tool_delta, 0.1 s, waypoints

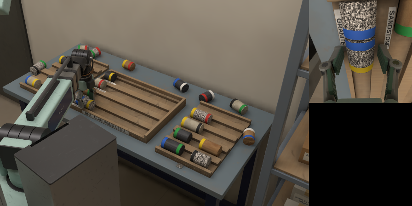R -295 1062 1434, 0 100 0, 56 0 83, 60. Base. Camera 1082, 1 60 80, 100 -1 0

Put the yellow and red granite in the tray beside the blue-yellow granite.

R497501474500500500500 B500500500
